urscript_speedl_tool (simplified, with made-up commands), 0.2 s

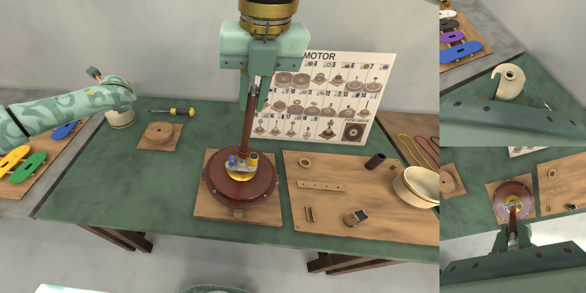R 58 198 268, 0 100 2, 100 0 -9, 18. L -377 397 541, -50 59 63, 78 0 62, 49. Base. Head 6 50. Camera 495, 0 77 64, 100 0 0

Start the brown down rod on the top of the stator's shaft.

right: speedl(in_tool([-0.002, -0.002, 0.049, 0.00, 0.00, 0.00]), a=5)
right: rq_move(255)
left: speedl(in_tool([0.000, 0.000, 0.000, 0.00, 0.00, 0.00]), a=5)
left: rq_move(140)
set_base([0.000, 0.000, 0.00])
set_head([0.00, 0.00])
